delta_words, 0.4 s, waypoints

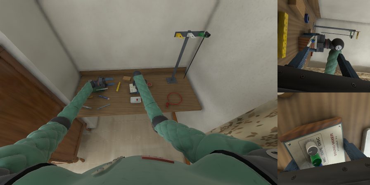R -15 881 711, -1 100 0, 15 0 -99, 92. L -261 770 719, 98 0 18, 2 -99 -12, 75. Camera 898, 0 80 60, 100 0 0

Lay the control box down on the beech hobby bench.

R down 3 near 1 tipright 1 close 10 L left 2 down 2 away 1 tipaway 0
